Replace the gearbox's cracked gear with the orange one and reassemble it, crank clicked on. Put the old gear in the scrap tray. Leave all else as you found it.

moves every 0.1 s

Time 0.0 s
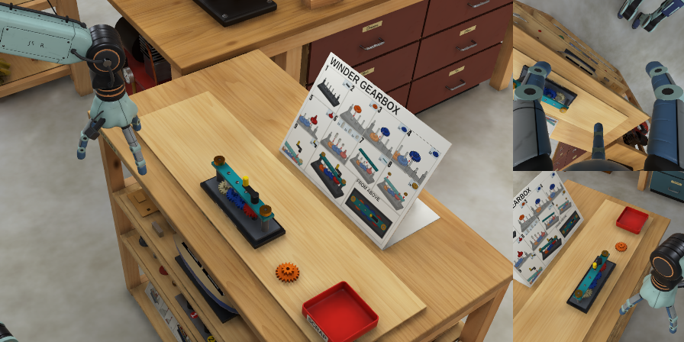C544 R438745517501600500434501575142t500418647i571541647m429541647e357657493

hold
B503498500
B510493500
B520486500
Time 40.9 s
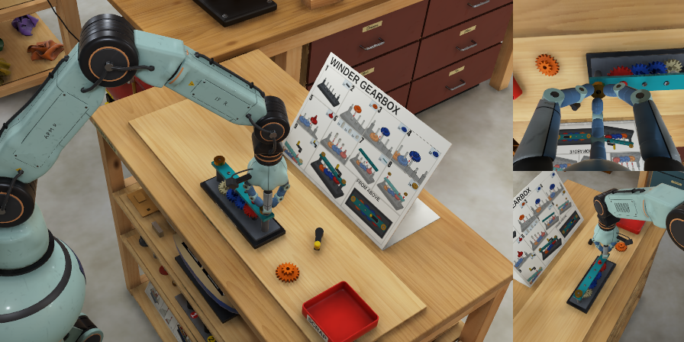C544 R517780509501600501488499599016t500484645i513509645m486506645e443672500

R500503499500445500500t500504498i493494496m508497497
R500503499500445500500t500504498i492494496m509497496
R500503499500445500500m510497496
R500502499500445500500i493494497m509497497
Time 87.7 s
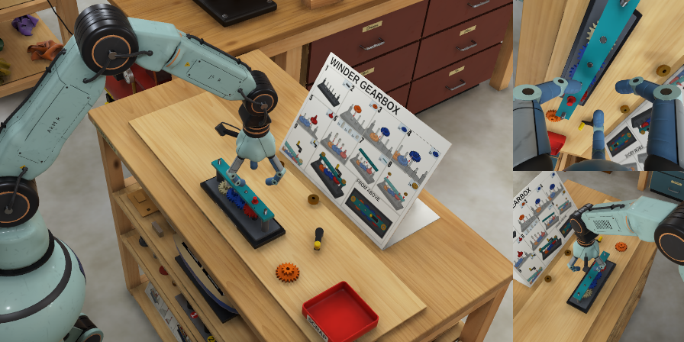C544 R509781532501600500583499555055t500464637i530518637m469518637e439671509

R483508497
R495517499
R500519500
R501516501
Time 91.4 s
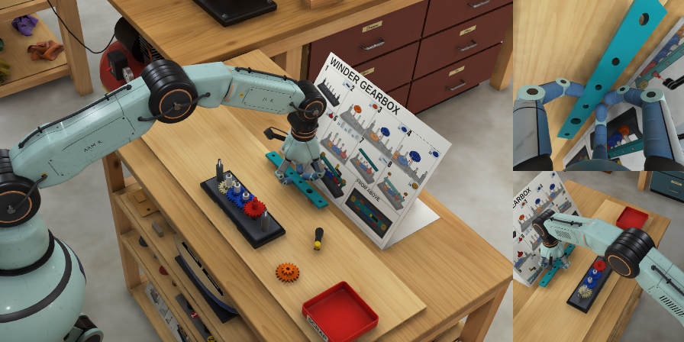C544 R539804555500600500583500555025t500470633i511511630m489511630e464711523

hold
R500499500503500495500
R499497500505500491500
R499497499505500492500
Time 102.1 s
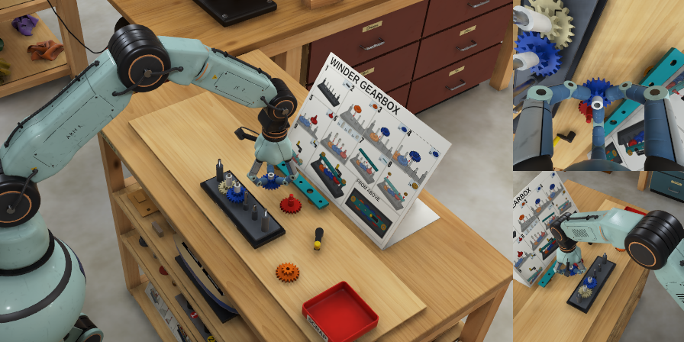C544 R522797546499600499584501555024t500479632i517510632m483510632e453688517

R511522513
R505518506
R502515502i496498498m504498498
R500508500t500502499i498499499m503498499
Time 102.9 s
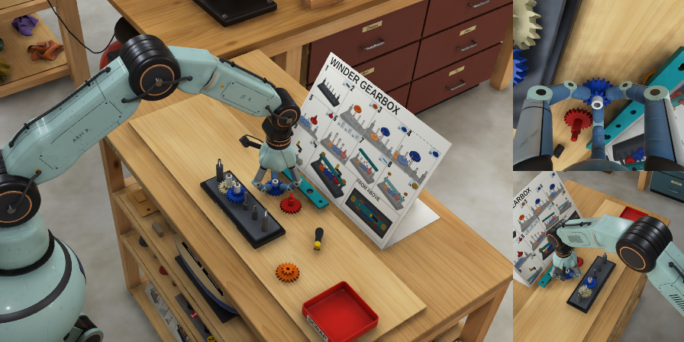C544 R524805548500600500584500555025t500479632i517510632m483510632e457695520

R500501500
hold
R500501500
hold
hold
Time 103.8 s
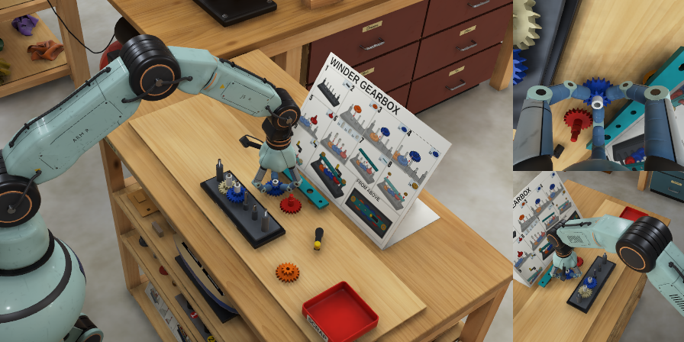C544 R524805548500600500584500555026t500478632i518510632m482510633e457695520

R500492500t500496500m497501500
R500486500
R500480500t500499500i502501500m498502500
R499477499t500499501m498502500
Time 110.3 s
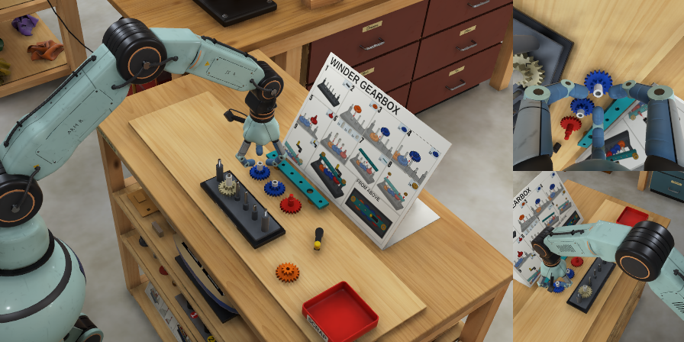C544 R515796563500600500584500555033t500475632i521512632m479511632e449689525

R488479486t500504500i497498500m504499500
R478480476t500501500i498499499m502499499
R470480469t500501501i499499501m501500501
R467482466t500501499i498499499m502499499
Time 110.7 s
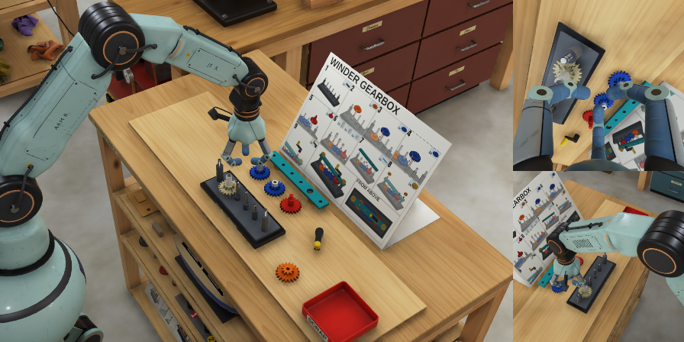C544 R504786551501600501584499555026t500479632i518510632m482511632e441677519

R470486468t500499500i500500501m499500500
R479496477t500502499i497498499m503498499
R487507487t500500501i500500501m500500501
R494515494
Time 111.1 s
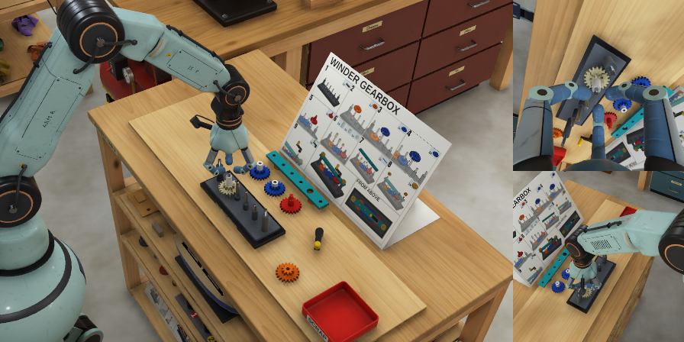C544 R495786543501600500584499555023t500480632i517510632m483510632e434669513

R499519498t500500501
R500519500
R500515500
R500508500
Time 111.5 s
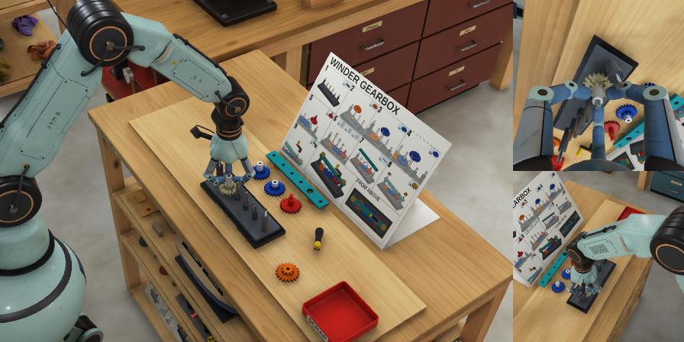C544 R495793543500600500584500555024t500480633i517510633m483510632e437672515

R500503500
hold
hold
Rt500505500i495497500m504498500
R500501500
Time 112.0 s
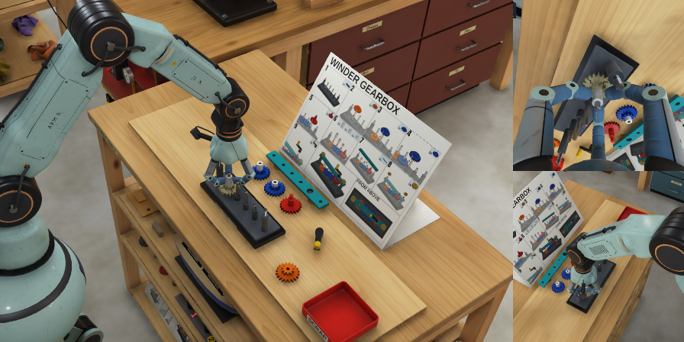C544 R495793543500600500584500555022t500481633i516509633m483510633e437672515

Rt500505500m504498500
Rt500501499i497499498m502499499
Rt500503498i495497497m505497497
R500499500t500504497i494496496m506496496
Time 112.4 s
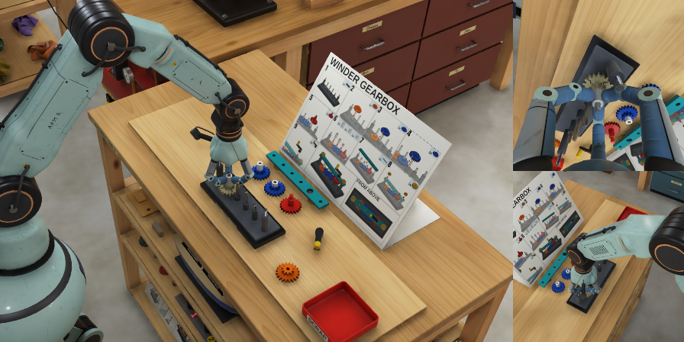C544 R495794543500600500584500555011t500485632i511506632m488507631e437672515

R500492500i495497497m505497497
R500484500t500504498m505497497
R500478500
R500475500
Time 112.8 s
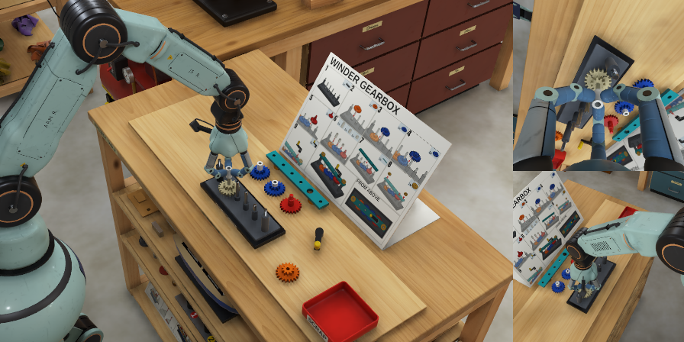C544 R495786543500600500584500555010t500486632i510506631m488507631e434669514

R500473501m504498498
R501476505t500502499i496499498
R505490518i497499498m503498498
R509507533
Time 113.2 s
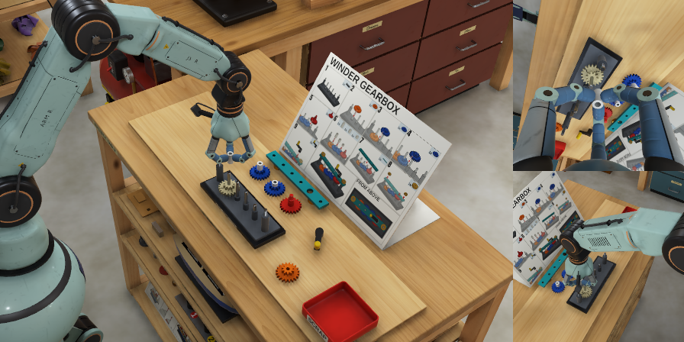C544 R497779548500600500584500555010t500486632i510506631m488507632e432667513

R513519545i498499499m502498499
R514524551t500501499
R514526551
R512525546
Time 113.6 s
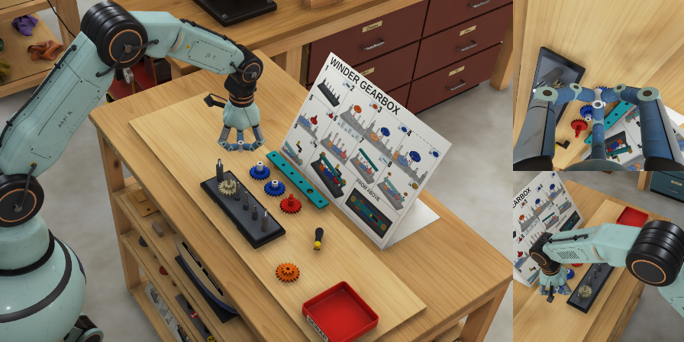C544 R503789569500600499584501555011t500486632i511506632m488507632e441680525

R509523534
R505521520t500502499m503499498
R503521509
R501520503
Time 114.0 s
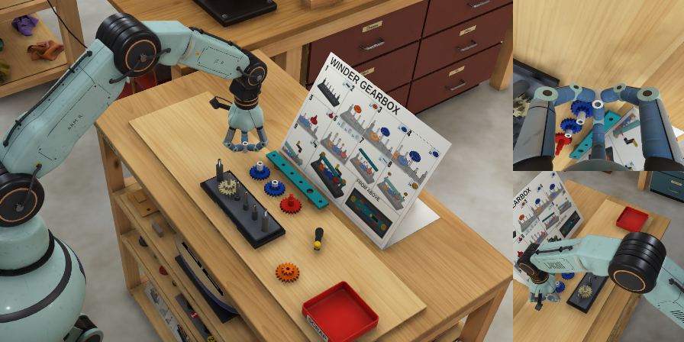C544 R505799577500600500584500555011t500486632i511506632m488507632e446690533

R500518500m503498498
R500516500500499500500
R500509500
hold
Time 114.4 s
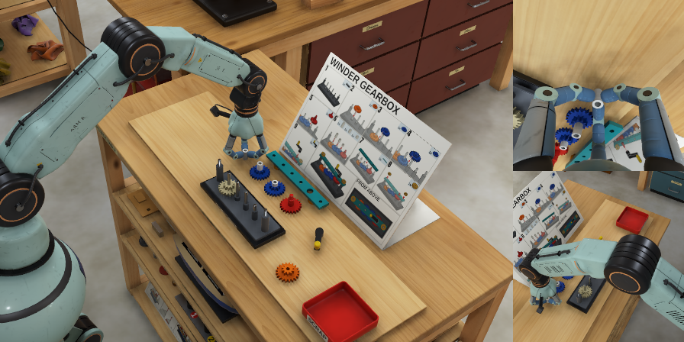C544 R505804577500600500583500556011t500486632i511506632m488507632e447693534

hold
hold
Rm502499499
R500499500t500501500i499500500m501500500
R500498500t500499500i501501500m499501500
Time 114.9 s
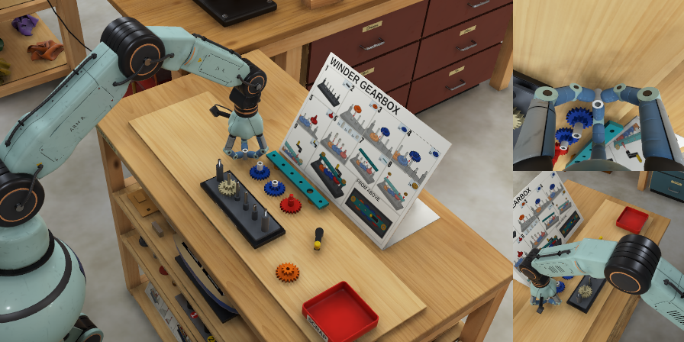C544 R505804577500600500583500556011t500486632i511506632m488507632e447693534

R500497500t500497500i503502500m497501500
R500491500t500495500i504502500m496502500
R500484500i504502500
R500478500t500497500i504502500m497502500
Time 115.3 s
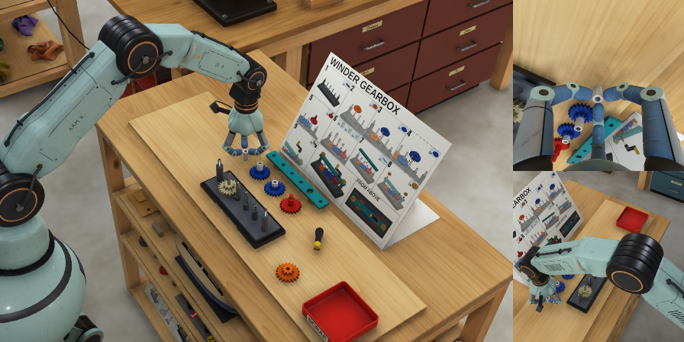C544 R505801577500600500583500556018t500482632i514508632m485509632e446691533

R500475500
R500474499
R499475496t500494501i505503501m495503501
R496480483i506503501
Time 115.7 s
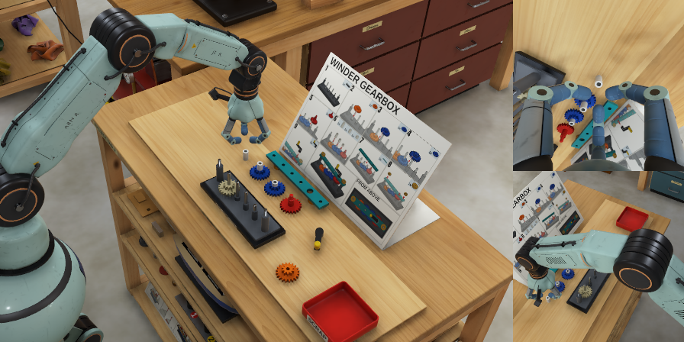C544 R505789576500600500583500556026t500479632i518510632m482511632e443686530

R491485469
R488487455m498501500
R486489446i501501500
R485492446
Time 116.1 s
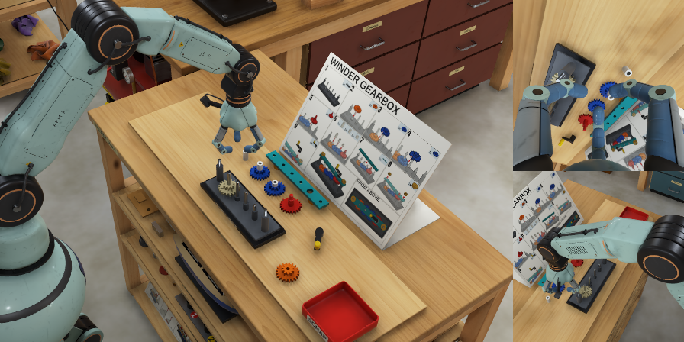C544 R500783558500600500583499556036t500474633i523513633m478513633e437674520

R487496453
R491504467
R495512482
R498518493
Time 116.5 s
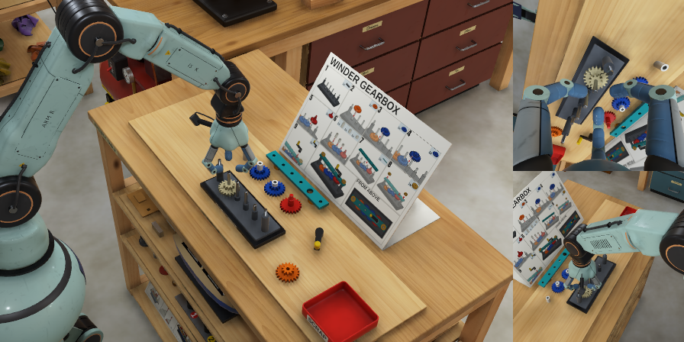C544 R495784543500600500583500556036t500474633i523513633m478513633e433668513

R500521498
R500522500
R500522500
R500520500
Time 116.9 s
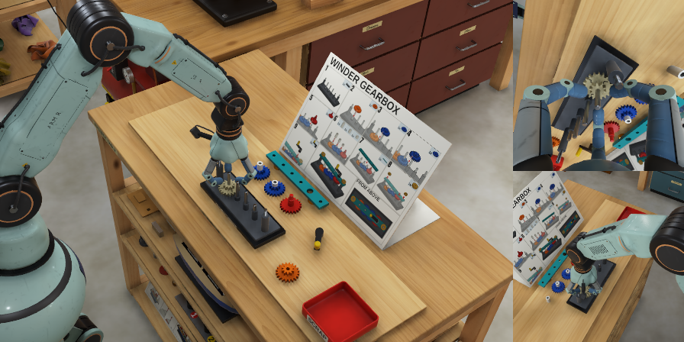C544 R495793543500600500583500556036t500474633i523513633m478513633e438672515

R500516500
R500509500
hold
hold
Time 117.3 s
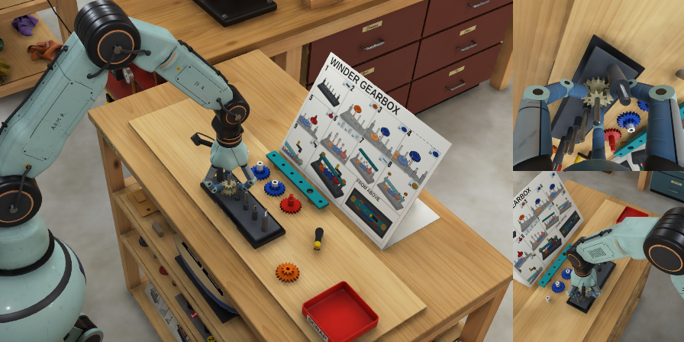C544 R495798543500600500583500556036t500474633i523513633m478513633e440674516

R499501500t500506500i495497500m505497500
R500502500
R500502500i495497500
Rt500499500i495497500m500500499
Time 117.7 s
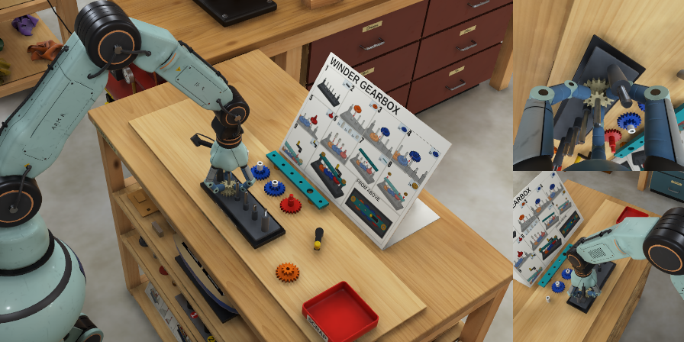C544 R495799543500600500583500556026t500479633i518510633m481511633e440675516

R500502500t500500498i498499498m503498498
R500501500t500502498i497498497m505497497
R500494500
R500485500
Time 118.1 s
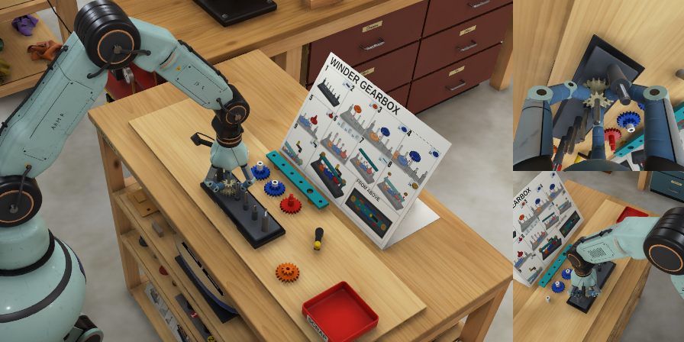C544 R495798543500600500583500556025t500479632i517509632m482510632e439674516

R500477500
R500474500
R500473500
R500474500
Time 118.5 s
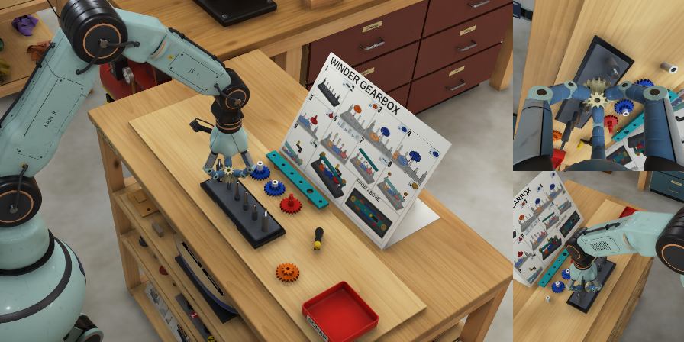C544 R495786543500600500583500556025t500479632i517509632m482510632e435670514

R500473500
R502474497
R510483485500502500500
R520493473500503500500
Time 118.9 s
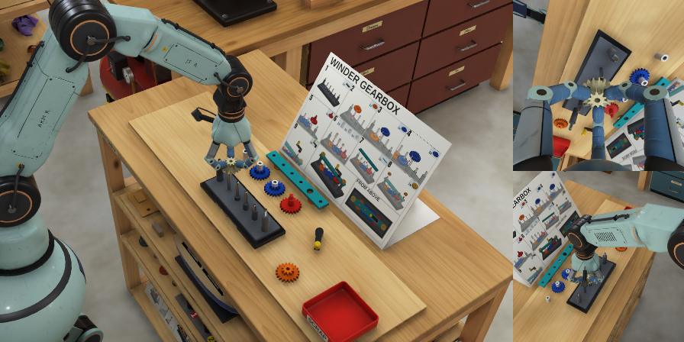C544 R498777538500600500584500554025t500479632i517509632m482510632e431666510

R529500461500503500500
R534504454500504500500
R537506450500504500500
R537507449500504500500i496499498m505498497
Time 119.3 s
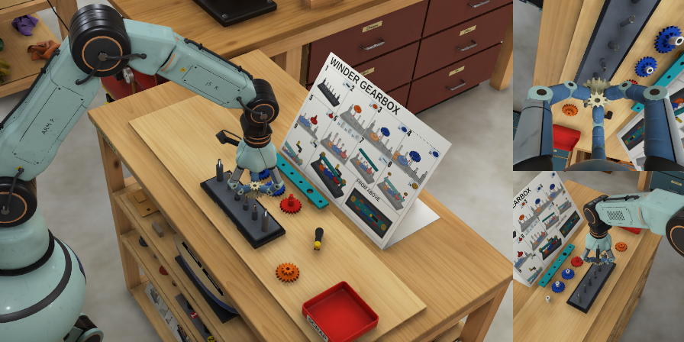C544 R513779517500600500587500549025t500479632i517509632m482510632e439669504

R536507449500505500500t500503498m506497497
R536506450499505499500i495498498
R537506450499504499500
R537507450499504499500
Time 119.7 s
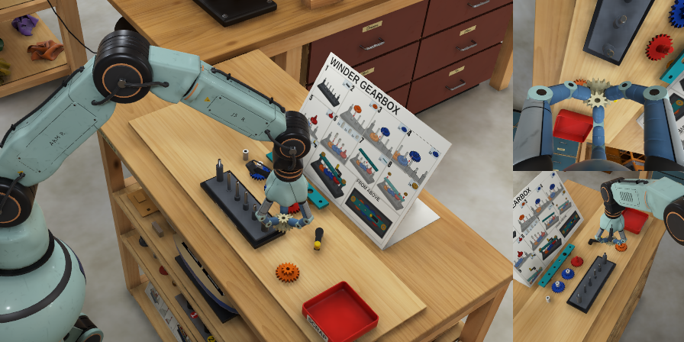C544 R528781495499600500590500543024t500479632i517509632m483510632e450677495

R537507449500504499500
R536507449500504499500
R536507450499505500500
R536506451499505500500
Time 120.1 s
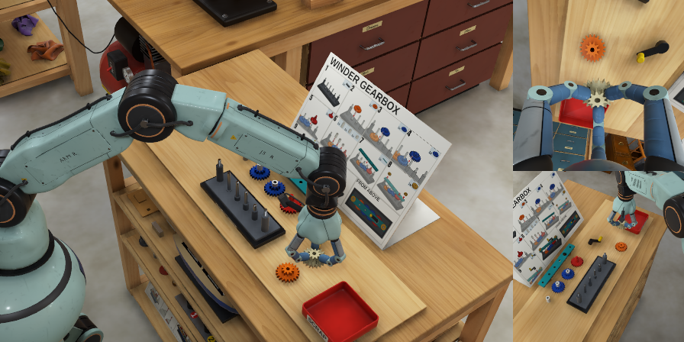C544 R542784475499600500593501538024t500479632i517509632m483510632e462690484

R535507453500504499500
R532508457500503499500
R523512469499502499500
R514515482499502499500
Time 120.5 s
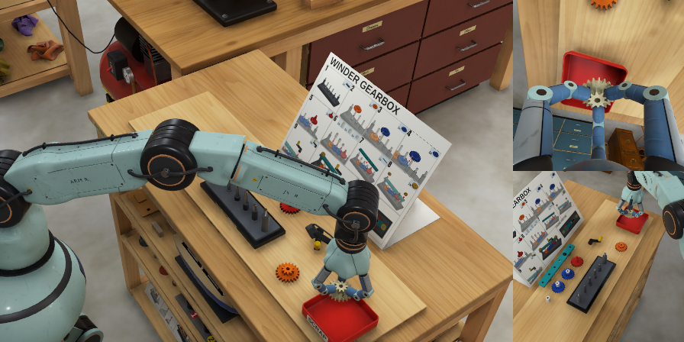C544 R555789456499600500594501533024t500479632i517509632m483510632e471709473

R507516492t500502499i497499499m505498498
R502516498i498499499m504498498
R500510500
R500503501
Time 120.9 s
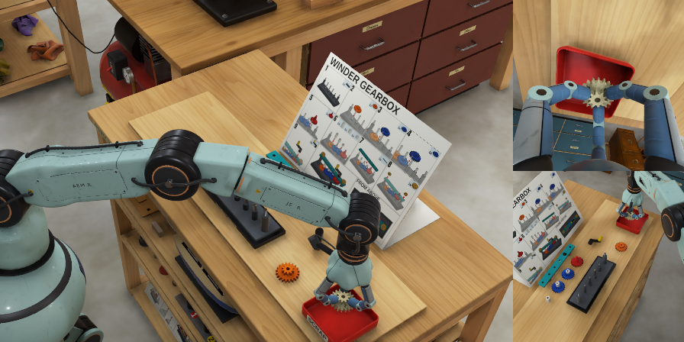C544 R556794454500600500595500532025t500479632i518509632m483510632e473715472

hold
hold
R500506500
R500512500
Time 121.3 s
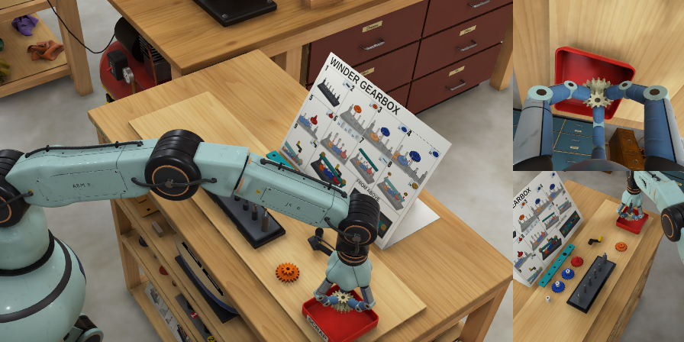C544 R556796454500600500595500532025t500479632i518509632m483510632e473715472

R500516500
R499517500
R499516499
R500513499
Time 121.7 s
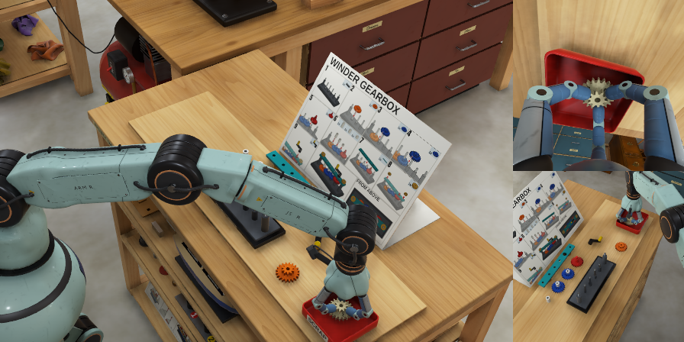C544 R556803454500600500595500532025t500479632i518509632m483510632e474717472

R500508500
hold
hold
hold
R500501500
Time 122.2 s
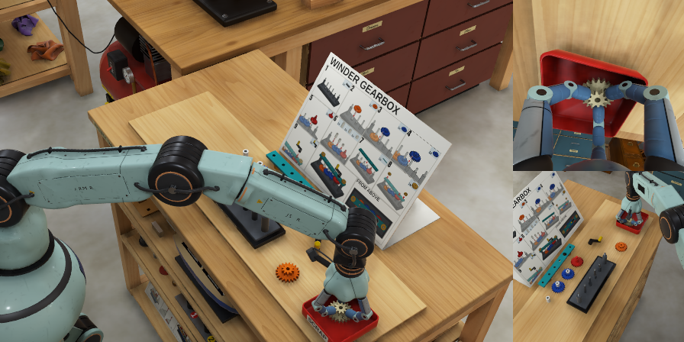C544 R556804454500600500595500532025t500479632i518509632m483510632e474718472

hold
R500501500
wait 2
R500501500
R500502500
hold
Ri496500498
Ri496499498m504497497
Ri495499498m505497497
Rt500503499i495498498
R500502500
R500503500
hold
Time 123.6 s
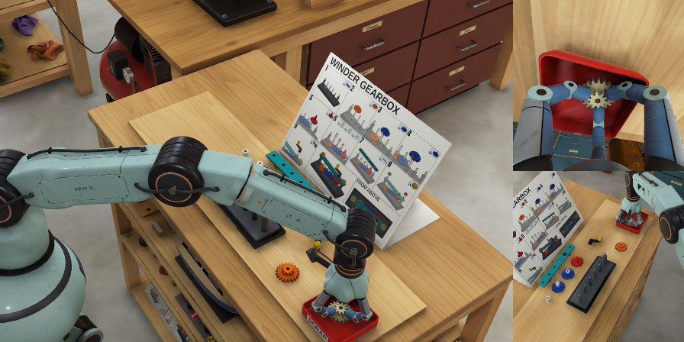C544 R556804454500600500595500532024t500479632i517510632m483510631e474719472

hold
R500502500
R500501500t500502499i496499499m504497498
R500500500t500501500i499499500m501499500
Rt500499500i501500500m499501500
R500500500t500497500i503502500m497502500
R500498500t500497500
R500493500
R499487501t500498500i503502500m498501500
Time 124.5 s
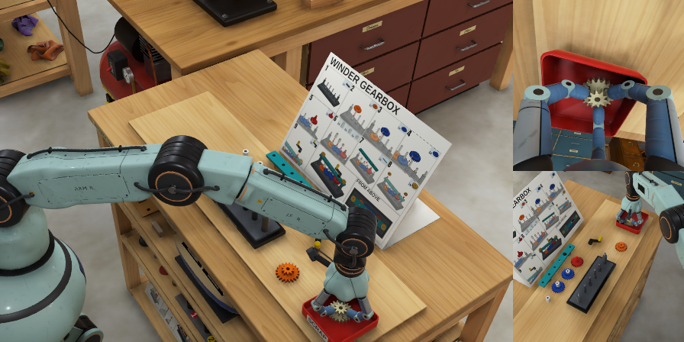C544 R556803454500600500595500532031t500476632i520511632m480512631e474718472

R493485507500498500500
R486487514500495500500t500499501m498501501
R476492524500493500500t500499501
R468497532500492500500
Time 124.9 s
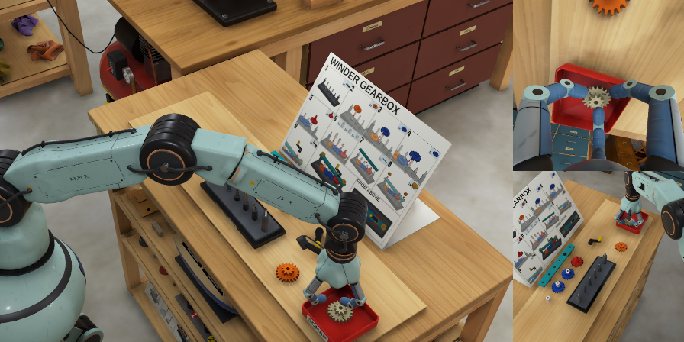C544 R550798461500600500592500538035t500474633i522513632m478513632e470705476

R463499535500491500500
R462499536500490501500
R466501533500491501500
R472503527500493501500
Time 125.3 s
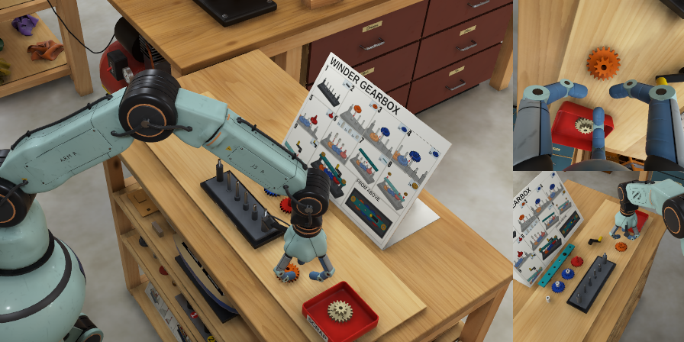C544 R535798476501600499586500551035t500474633i522513632m478513632e461689486

R481507518501495501500
R490508510501496501500
R496506504
R499502501
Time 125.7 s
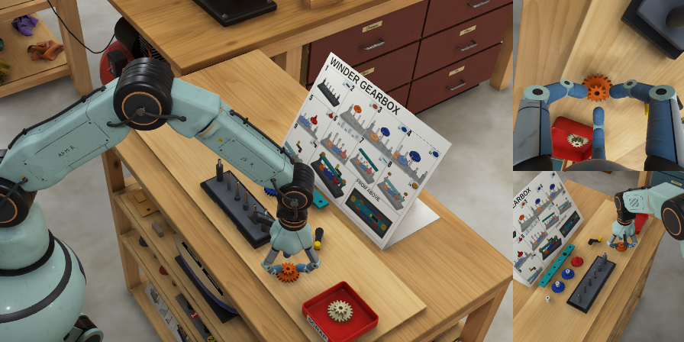C544 R529801482500600500583500556035t500474633i522513632m478513632e459687488

hold
hold
R500503500
R500507499
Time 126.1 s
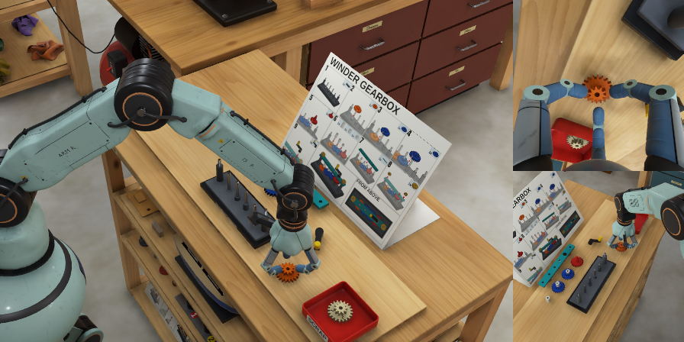C544 R529802482500600500583500556035t500474633i522513632m478513632e460687488

R500508499
R500507499t500506500i496498500m504498500
R499505500
R499503500m504498500
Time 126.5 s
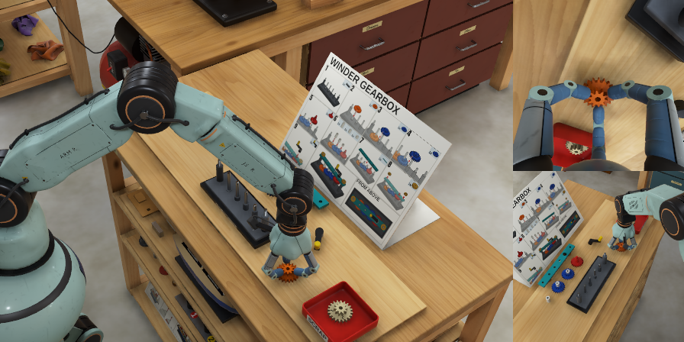C544 R529804481500600500583500556028t500479633i519511632m481511632e461689488

R500502500t500503500i496498500m504497500
R500502500t500498500i496498500m499500500
R500502500t500499500i499500500m501499500
Rt500501498i498499498m504498498
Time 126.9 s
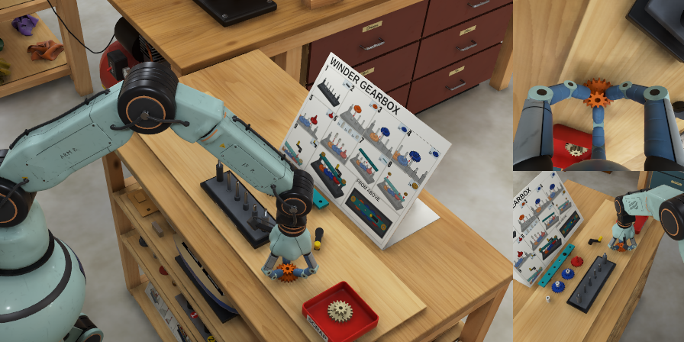C544 R529805481500600500583500556026t500479633i517510632m481511633e461689488

R500494500t500503498i497498497m505497497
R500484500t500502499i497498498m504498498
R500477500t500502499m504498498
R500474500
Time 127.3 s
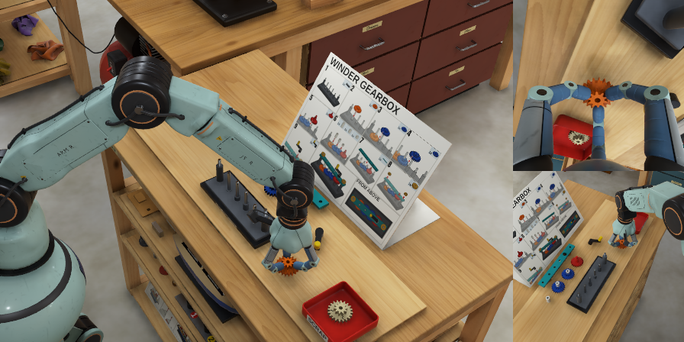C544 R529799481500600500583500556025t500479632i517510631m482510632e459686488

R500473500
R501472500
R500473500i496499499m504497498
R499474502t500503499
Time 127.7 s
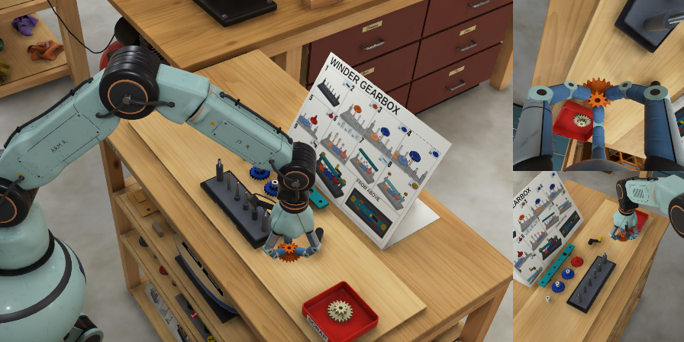C544 R529786481500600500583500556025t500479632i517510632m482510632e454681488

R494478511
R488483522i496498498
R479490536t500503498m505497497
R472496547
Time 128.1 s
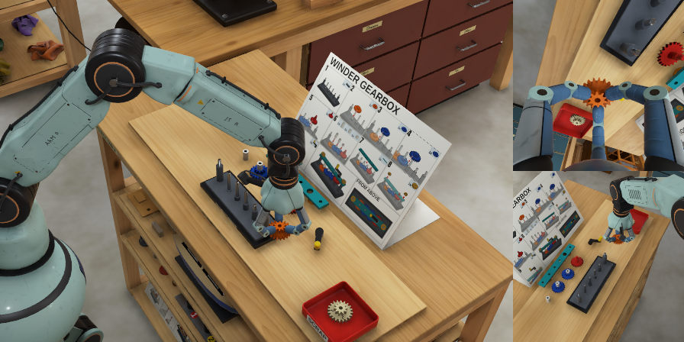C544 R522779494500600500583500556024t500479632i517510632m482510632e448675493

R469498553m506497497
R469497555500500500500i495498497
R468497555
R468498554
